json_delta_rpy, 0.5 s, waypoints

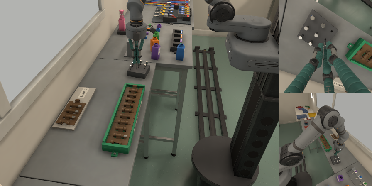R 601 20 99, 0 0 -100, -95 31 0, 10. Base. Camera 380 1144 721, 14 -79 -59, -98 -18 0

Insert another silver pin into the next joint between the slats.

{"arm": {"position": {"x": -11.2, "y": 72.3, "z": 19.3}, "rotation": {"roll": -12.1, "pitch": 9.6, "yaw": 12.9}, "grip": 0.00}}
